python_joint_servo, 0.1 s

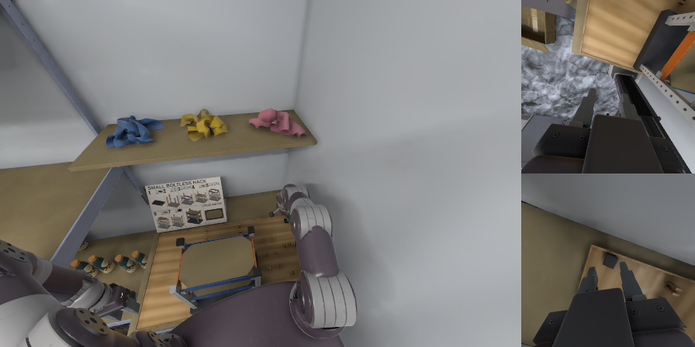R joints 16 76 32 40 -21 27 71, 530 -361 71, 7 -19 -98, -93 -37 1, 42. L joints 41 13 47 105 0 25 -41, 254 360 271, -13 -11 -99, 1 -99 11, 44. Torso joints 998. Base. Camera 21 -26 998, 68 -23 -69, -32 -95 0
right.servo_j([0.278, 1.321, 0.552, 0.697, -0.372, 0.473, 1.231])
right.gripper.move(0.042)
left.servo_j([0.724, 0.230, 0.819, 1.831, -0.005, 0.431, -0.714])
left.gripper.move(0.044)
torso.move(0.998)
base.move(0.000, 0.000, 0.000)

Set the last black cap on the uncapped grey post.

right.servo_j([0.271, 1.378, 0.517, 0.615, -0.362, 0.593, 1.531])
